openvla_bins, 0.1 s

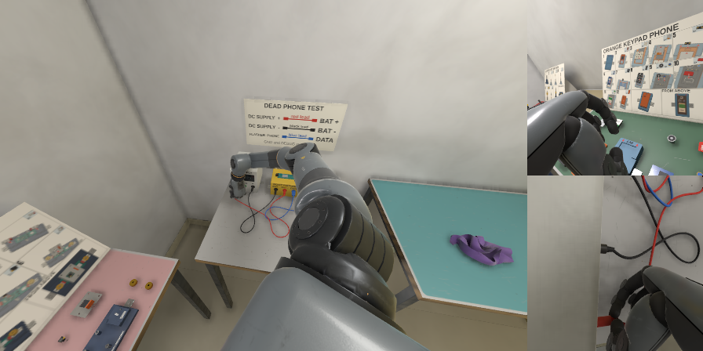R -159 85 917, -58 26 77, 41 91 0, 0, tips 16 35 107, 24 51 109, 6 45 67, -13 41 60. L -493 577 147, -38 66 65, 73 -23 65, 8, tips 18 -29 108, 25 -64 109, 6 -43 75, -13 -40 66. Base. Head -56 41. Camera 699, 0 -76 -65

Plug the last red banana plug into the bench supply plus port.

129 127 129 128 128 128 0 128 128 128 128 128 128 128 128 128 128 128 128 128 128 128 128 128 128 21 128 128 128 128 128 128 128 128 128 128 128 128 128 128 128 128 128
